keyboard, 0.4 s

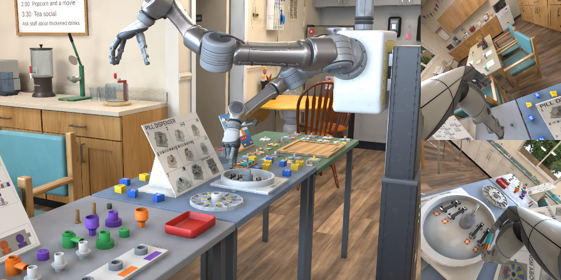R 98 528 2145, 1 100 1, -32 1 -95, 29, tips 13 18 134, 16 79 135, 7 48 68, -11 47 60. L -277 89 1870, 0 100 0, 96 0 -29, 104, tips 9 10 133, 25 -112 135, 6 -113 135, -11 -113 131. Base. Camera 600, 0 20 98, 100 0 0

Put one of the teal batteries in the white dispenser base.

R> a4 f10 s18 e8 x15 L> s1
